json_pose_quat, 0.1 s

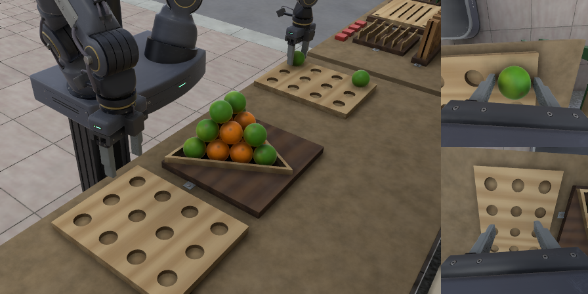R 400 -361 168, 0 0 -100, -15 99 0, 70. L 298 539 44, 0 0 -100, 13 99 0, 70. Base. Camera 952 -806 701, -48 66 -58, 79 61 3
{"right": {"position": [0.400, -0.361, 0.168], "rotation": [0.001, 0.075, -0.997, 0.001], "gripper": 0.070}, "left": {"position": [0.298, 0.539, 0.044], "rotation": [0.001, 0.063, 0.998, 0.000], "gripper": 0.070}, "base": [0.000, 0.000, 0.000]}

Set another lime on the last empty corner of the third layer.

{"left": {"gripper": 0.053}}
